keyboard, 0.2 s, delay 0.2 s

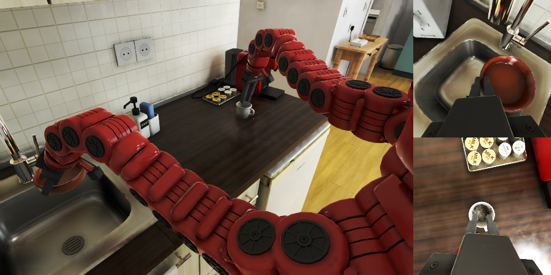R 171 475 967, -12 97 20, 86 0 51, 20. L -403 475 447, -57 81 13, 6 -12 99, 7. Camera 1459, 1 57 82, 100 -1 0

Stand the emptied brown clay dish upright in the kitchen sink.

R> d14 r34 q1 z60 L> f43 s1 x7
